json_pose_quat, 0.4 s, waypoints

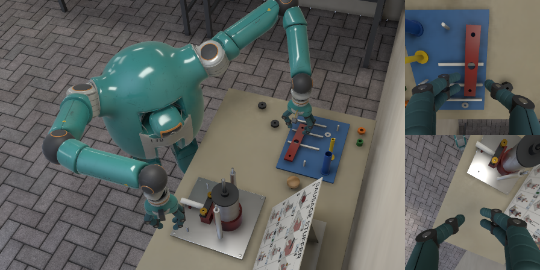R 545 -132 301, -1 0 -100, 26 96 0, 27, tips 0 -22 145, 12 22 147, -12 21 147. L 258 476 94, -1 1 -100, -75 -66 0, 43, tips 0 30 146, 12 -29 147, -12 -30 146. Base. Camera 1216 -184 1463, -61 18 -77, 39 92 -10
{"right": {"position": [0.545, -0.132, 0.301], "rotation": [0.007, -0.134, -0.991, 0.001], "gripper": 0.027, "thumb": [0.000, -0.022, 0.145], "index": [0.012, 0.022, 0.147], "middle": [-0.012, 0.021, 0.147]}, "left": {"position": [0.258, 0.476, 0.094], "rotation": [0.002, -0.910, 0.414, 0.004], "gripper": 0.043, "thumb": [0.000, 0.030, 0.146], "index": [0.012, -0.029, 0.147], "middle": [-0.012, -0.030, 0.146]}, "base": [0.000, 0.000, 0.000]}

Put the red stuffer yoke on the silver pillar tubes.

{"right": {"rotation": [0.008, -0.132, -0.991, 0.000], "gripper": 0.028, "thumb": [0.000, -0.023, 0.145], "index": [0.012, 0.021, 0.147], "middle": [-0.012, 0.022, 0.147]}, "left": {"position": [0.250, 0.491, 0.069], "rotation": [0.004, -0.910, 0.414, 0.003], "gripper": 0.042, "thumb": [0.000, 0.031, 0.146], "index": [0.012, -0.030, 0.147], "middle": [-0.012, -0.029, 0.147]}}
